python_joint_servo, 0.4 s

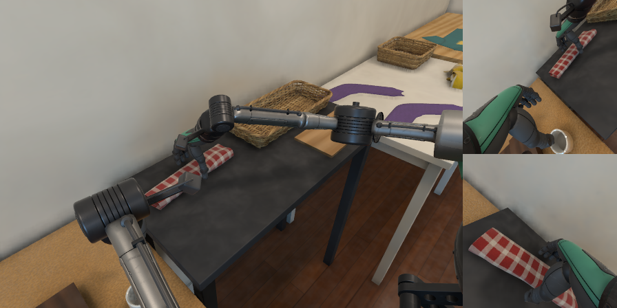R joints 91 13 -60 60 34 -84 53, 736 -95 875, 0 -1 -100, 96 -28 0, 81, tips 15 -2 125, 21 94 126, 4 95 125, -12 95 122, -27 93 108. L joints 108 45 -79 77 91 -66 -4, 676 194 948, 0 -1 -100, -82 57 -1, 72, tips 15 -3 125, 21 -91 125, 4 -90 125, -12 -91 122, -28 -92 108. Torso joints 145. Base. Camera 378 420 1396, 33 -71 -61, -91 -41 -2
right.servo_j([1.592, 0.230, -1.048, 1.049, 0.591, -1.462, 0.931])
right.gripper.move(0.081)
right.move_thumb(0.015, -0.002, 0.125)
right.move_index(0.021, 0.094, 0.126)
right.move_middle(0.004, 0.095, 0.125)
right.move_ring(-0.012, 0.095, 0.122)
right.move_little(-0.027, 0.093, 0.108)
left.servo_j([1.880, 0.790, -1.372, 1.337, 1.590, -1.154, -0.062])
left.gripper.move(0.072)
left.move_thumb(0.015, -0.003, 0.125)
left.move_index(0.021, -0.091, 0.125)
left.move_middle(0.004, -0.090, 0.125)
left.move_ring(-0.012, -0.091, 0.122)
left.move_little(-0.028, -0.092, 0.108)
torso.move(0.145)
base.move(0.000, 0.000, 0.000)

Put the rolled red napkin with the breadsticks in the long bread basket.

right.servo_j([1.565, 0.238, -1.070, 1.049, 0.589, -1.424, 0.945])
right.gripper.move(0.074)
right.move_thumb(0.015, 0.005, 0.125)
right.move_index(0.021, 0.092, 0.125)
right.move_middle(0.004, 0.094, 0.125)
right.move_ring(-0.012, 0.094, 0.122)
right.move_little(-0.028, 0.096, 0.106)
left.move_little(-0.028, -0.093, 0.108)
